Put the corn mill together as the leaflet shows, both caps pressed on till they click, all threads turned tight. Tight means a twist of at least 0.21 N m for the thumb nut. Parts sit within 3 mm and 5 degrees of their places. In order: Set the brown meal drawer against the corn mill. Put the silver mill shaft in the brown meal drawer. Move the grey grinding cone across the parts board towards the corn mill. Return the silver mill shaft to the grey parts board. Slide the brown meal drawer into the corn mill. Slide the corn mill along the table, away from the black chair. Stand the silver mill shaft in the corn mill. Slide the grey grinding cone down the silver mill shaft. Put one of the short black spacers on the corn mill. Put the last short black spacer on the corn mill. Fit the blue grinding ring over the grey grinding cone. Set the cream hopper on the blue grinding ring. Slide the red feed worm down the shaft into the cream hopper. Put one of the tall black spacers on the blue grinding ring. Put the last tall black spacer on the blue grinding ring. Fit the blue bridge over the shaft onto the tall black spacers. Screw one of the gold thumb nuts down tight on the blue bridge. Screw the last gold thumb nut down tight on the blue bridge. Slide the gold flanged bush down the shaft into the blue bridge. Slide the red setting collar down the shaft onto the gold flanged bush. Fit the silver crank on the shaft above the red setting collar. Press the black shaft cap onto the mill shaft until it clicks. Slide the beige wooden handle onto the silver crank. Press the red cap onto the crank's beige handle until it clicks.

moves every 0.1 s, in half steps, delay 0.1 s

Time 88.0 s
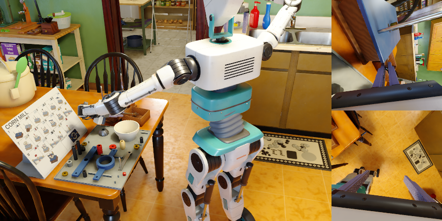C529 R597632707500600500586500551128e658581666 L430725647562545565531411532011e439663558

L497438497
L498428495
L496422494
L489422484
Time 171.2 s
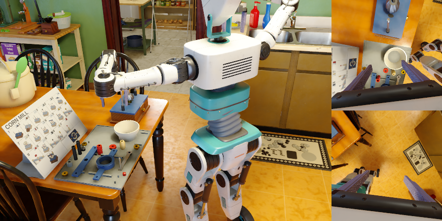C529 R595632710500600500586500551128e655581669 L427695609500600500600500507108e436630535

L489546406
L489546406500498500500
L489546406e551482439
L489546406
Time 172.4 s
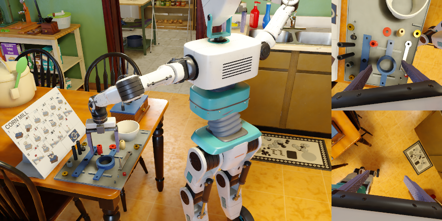C529 R595632710500600500586500551128e655581669 L421724551500600500600500509108e464619502

hold
hold
hold
L500516500
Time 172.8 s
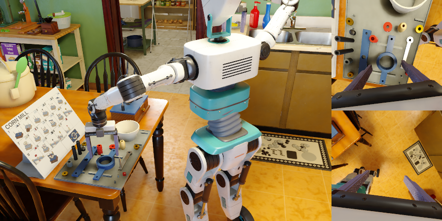C529 R595632710500600500586500551128e655581669 L421726548500600500599500510108e465618502

L500532500
L500540500
L499538502
L500530500
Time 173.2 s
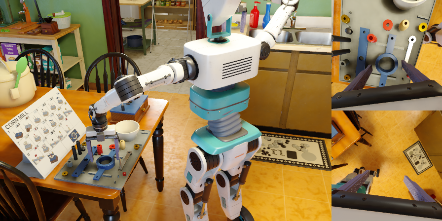C529 R595632710500600500586500551128e655581669 L421731548500600500599500510108e462619504

L500520500
L500510500
hold
hold
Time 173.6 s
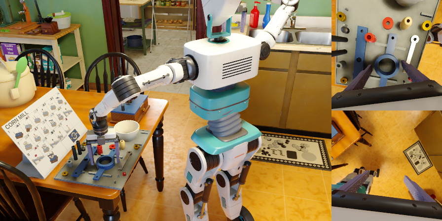C529 R595632710500600500586500551128e655581669 L421736548500600500599500510108e460620505

L500500500501500498460
L500500500501500498460
L500500500500500500460
hold
L500500500500500500460
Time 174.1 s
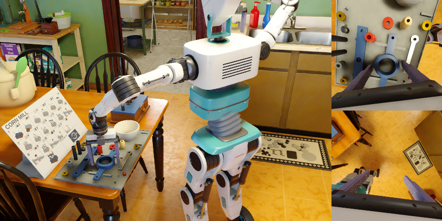C529 R595632710500600500586500551128e655581669 L421736548500600500599500510105e460620505

L500500500500500500460
L500500500500500500490
L500500500500500500490
L500500500500500500490
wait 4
L500476500
L501450503e528492480
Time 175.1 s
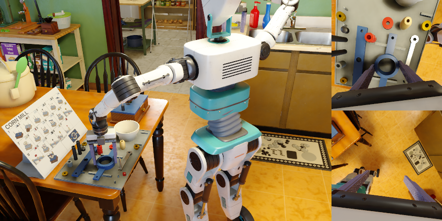C529 R595632710500600500586500551128e655581669 L421736548500600500599500510087e460620505

L502424520
L506410542
L509416565500502500500
L512430582
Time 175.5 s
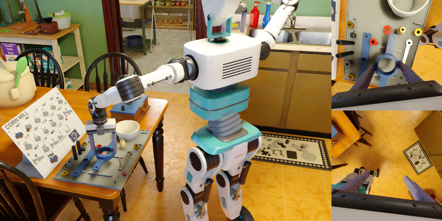C529 R595632710500600500586500551128e655581669 L421722552500600500599500510087e464618503

L515436591
L515436591e463520525
L513436591e459522530
L514436589e451524542
